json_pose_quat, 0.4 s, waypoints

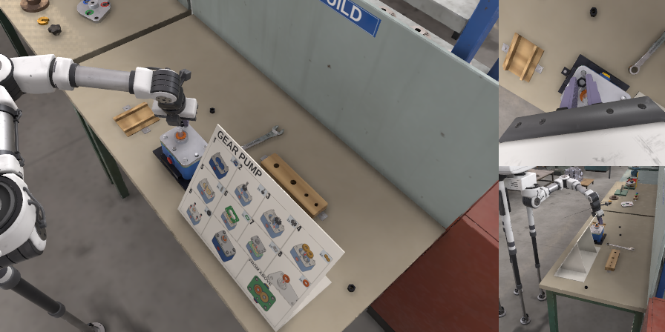R 720 183 125, 24 23 -94, 70 -71 0, 16. Base. Camera 372 -506 998, 38 42 -82, 77 -63 3
{"arm": {"position": [0.720, 0.183, 0.125], "rotation": [0.063, -0.911, -0.375, -0.158], "gripper": 0.016}, "base": [0.000, 0.000, 0.000]}

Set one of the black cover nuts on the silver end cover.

{"arm": {"position": [0.720, 0.177, 0.122], "rotation": [0.062, -0.912, -0.374, -0.157], "gripper": 0.012}}
